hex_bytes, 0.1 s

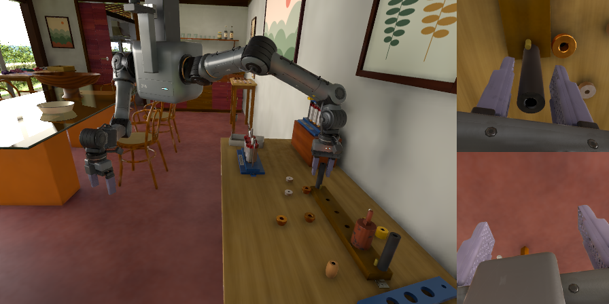R -483 519 802, 0 100 0, -88 0 47, 94. L 368 412 785, 0 100 0, -97 0 23, 40. Base. Camera 1303, 1 40 92, 100 -4 0

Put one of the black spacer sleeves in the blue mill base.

800800800800800800000800800800800800800E6C800800800
